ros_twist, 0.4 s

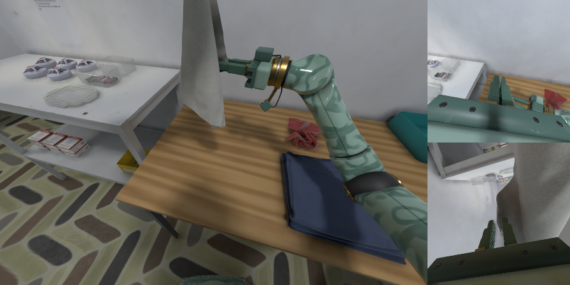R 609 -29 1117, 41 91 0, -91 41 -2, 16. L 573 21 1335, 88 1 -47, -12 -96 -25, 2. Base. Head 0 47. Camera 200 0 1252, 68 0 -73, 0 -100 0

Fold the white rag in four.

right_twist: {linear: {x: 0.001, y: -0.001, z: 0.001}, angular: {x: 0.00, y: 0.00, z: 0.00}}
right_gripper: {position: 0.000}
left_twist: {linear: {x: 0.000, y: 0.000, z: 0.000}, angular: {x: 0.00, y: 0.00, z: 0.00}}
left_gripper: {position: 0.000}
cmd_vel: {linear: {x: 0.000, y: 0.000}, angular: {z: 0.000}}
head: {pan: 0.00, tilt: 0.00}
